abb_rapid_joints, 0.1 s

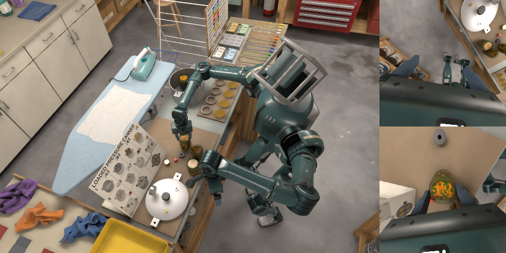R joints 83 41 -93 94 -96 83 -29, 489 -192 122, 0 0 -100, -99 13 0, 62. L joints 138 49 -116 91 -60 102 -142, 441 288 422, -1 0 -100, 0 -100 0, 110. Torso joints 387. Base. Camera 527 724 1409, -5 -61 -79, -97 23 -11
T_ROB_R: MoveAbsJ [82.6,41.3,-92.6,94.0,-96.2,82.9,-29.2], vmax, fine, tool0;
T_ROB_R: g_MoveTo 62.3;
T_ROB_L: MoveAbsJ [138.4,49.4,-116.2,90.8,-59.6,102.2,-142.4], vmax, fine, tool0;
T_ROB_L: g_MoveTo 110.0;
Set_torso [387.5];
Set_base [0.0,0.0,0.0];

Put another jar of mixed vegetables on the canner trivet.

T_ROB_R: MoveAbsJ [86.4,44.1,-90.2,95.9,-92.9,87.6,-25.5], vmax, fine, tool0;
T_ROB_R: g_MoveTo 53.6;
T_ROB_L: MoveAbsJ [138.4,49.4,-116.2,90.9,-59.6,102.2,-142.3], vmax, fine, tool0;
